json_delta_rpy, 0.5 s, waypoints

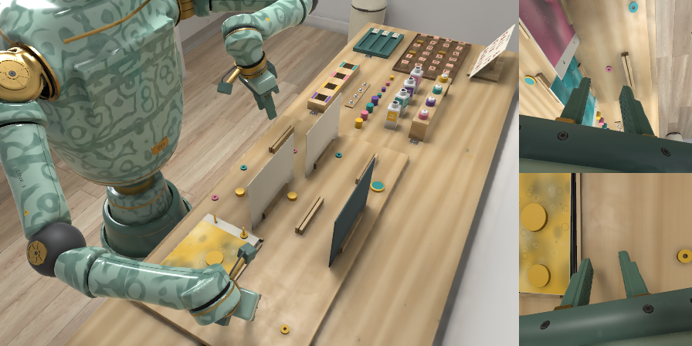R 536 -237 59, -13 45 -88, 98 19 -5, 34. L 374 162 210, 13 22 -97, -87 50 0, 38. Base. Camera 820 -576 813, -39 61 -69, 86 52 -3

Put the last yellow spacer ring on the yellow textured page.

{"right": {"position": {"x": 85.1, "y": 12.6, "z": -0.4}, "rotation": {"roll": -42.6, "pitch": -8.4, "yaw": 8.6}}, "left": {"position": {"x": -0.9, "y": 3.0, "z": 0.2}, "rotation": {"roll": 0.4, "pitch": 0.3, "yaw": 0.0}, "grip": 0.37}, "base": {"forward": 0.4, "left": 0.4, "turn_left": 0.0}}
